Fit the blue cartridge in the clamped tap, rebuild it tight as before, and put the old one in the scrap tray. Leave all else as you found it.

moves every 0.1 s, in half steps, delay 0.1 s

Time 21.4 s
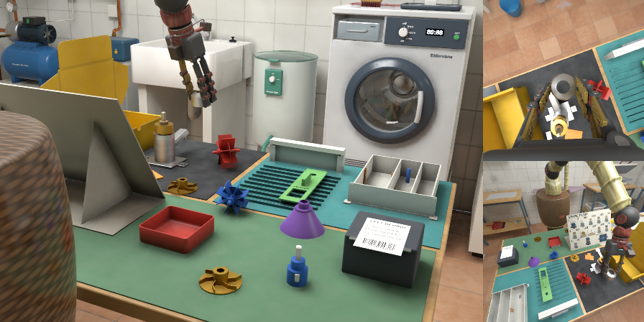C520 R476585602522594524573500432055e433467495

R527580518
R508588506
R500590500
R497584497
R497578497
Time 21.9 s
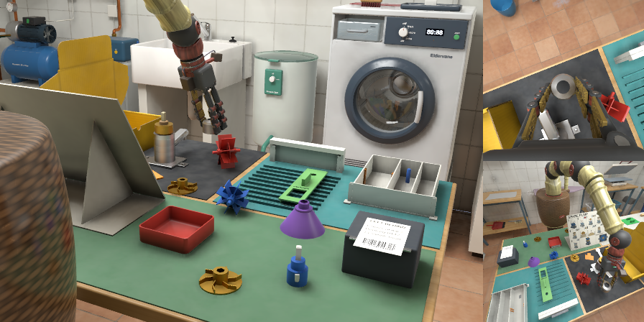C520 R479607605523594524573500431055e436489499

R499558496
R499538496
R499516496
R499508494502502500522
hold
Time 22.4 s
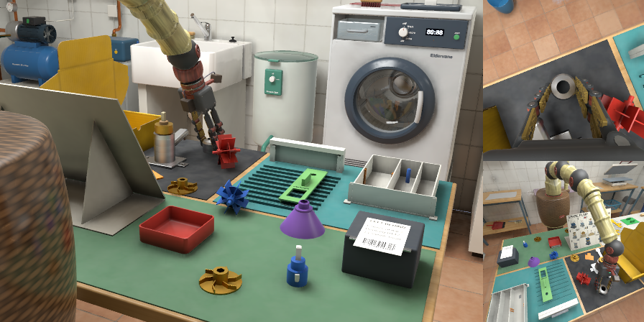C520 R479617605524594525572500431055e436498500

R499496496500500500500
hold
hold
hold
hold
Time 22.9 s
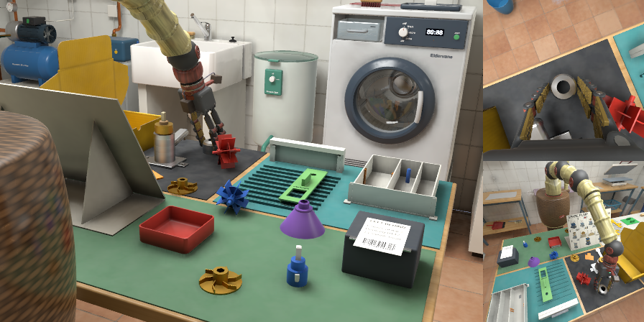C520 R479617605523594524572500431068e436499500

hold
hold
hold
R499476496
R499454494
R499426496502506501500
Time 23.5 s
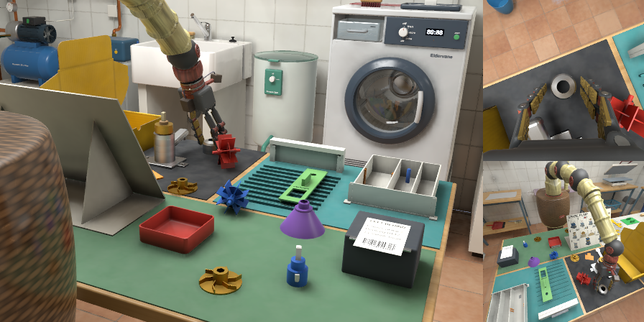C520 R479615605524594525572500431077e436498500

R499416494503518505500
R499422496510548516500
R499440496516580525500
R499454494517598531500
R499456496517602531500
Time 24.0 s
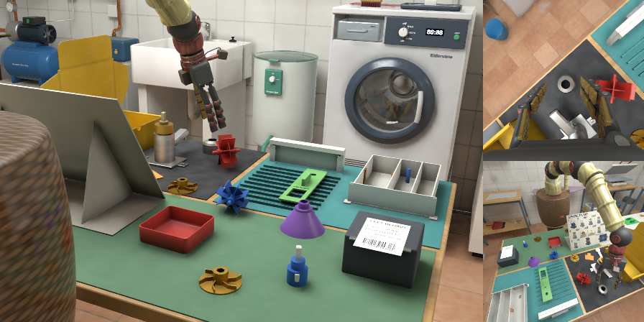C520 R479598604522595523537514408077e436483498

R499458496517602529500
R499458496517604529500
R499458494517604527500
R498458492516604525500
R493464489514604525500
